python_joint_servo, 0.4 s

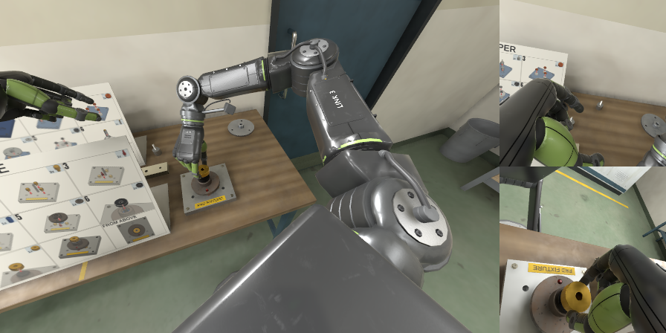R joints 105 37 -114 88 141 -75 -94, 428 -132 1010, -1 0 -100, -66 76 0, 21, tips 14 22 124, 15 70 125, 7 45 63, -10 43 56, -22 42 51. L joints 90 38 -62 105 75 -64 85, 524 15 1235, 0 -73 -68, -100 -1 0, 40, tips 15 -9 124, 15 -85 125, 6 -43 74, -10 -40 66, -22 -39 59. Torso joints 458. Base. Head -39 51. Camera 84 -48 1421, 49 -40 -78, -63 -78 0
right.servo_j([1.833, 0.645, -1.997, 1.544, 2.461, -1.306, -1.636])
right.gripper.move(0.021)
right.move_thumb(0.014, 0.022, 0.124)
right.move_index(0.015, 0.070, 0.125)
right.move_middle(0.007, 0.045, 0.063)
right.move_ring(-0.010, 0.043, 0.056)
right.move_little(-0.022, 0.042, 0.051)
left.servo_j([1.573, 0.668, -1.089, 1.829, 1.307, -1.122, 1.484])
left.gripper.move(0.040)
left.move_thumb(0.015, -0.009, 0.124)
left.move_index(0.015, -0.085, 0.125)
left.move_middle(0.006, -0.043, 0.074)
left.move_ring(-0.010, -0.040, 0.066)
left.move_little(-0.022, -0.039, 0.059)
torso.move(0.458)
base.move(0.000, 0.000, 0.000)
head.move(-0.676, 0.887)

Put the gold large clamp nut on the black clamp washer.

right.servo_j([1.827, 0.623, -2.000, 1.530, 2.461, -1.319, -1.617])
right.gripper.move(0.006)
right.move_thumb(0.015, 0.036, 0.121)
right.move_index(0.017, 0.056, 0.122)
right.move_little(-0.021, 0.042, 0.051)
left.move_thumb(0.015, -0.010, 0.124)
left.move_middle(0.006, -0.044, 0.073)
left.move_little(-0.021, -0.040, 0.059)
head.move(-0.674, 0.886)
